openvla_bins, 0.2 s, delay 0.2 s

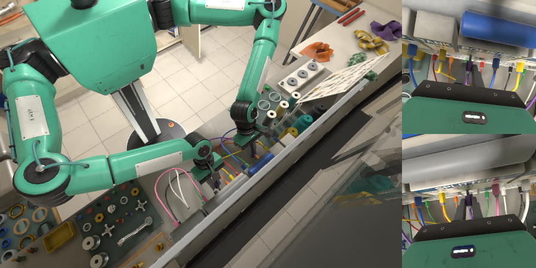R 55 189 700, 32 74 60, -78 57 -28, 15. L 209 78 756, 30 75 59, -79 54 -28, 15. Base. Camera 923, 0 -45 -89

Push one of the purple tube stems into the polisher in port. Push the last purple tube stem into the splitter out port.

128 128 128 128 128 128 0 128 128 128 128 128 128 0 128 128 128
